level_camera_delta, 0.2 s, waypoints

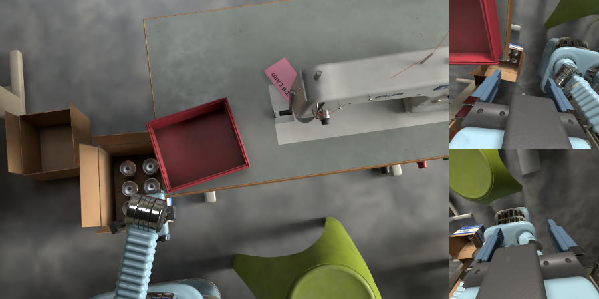R 207 1099 -602, 0 100 0, 14 0 -99, 94. L -160 1111 29, 0 100 0, 14 0 -99, 94. Camera 1962, 0 98 18, 100 0 0

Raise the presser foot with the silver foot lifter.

R500472501500500500500 L501472501
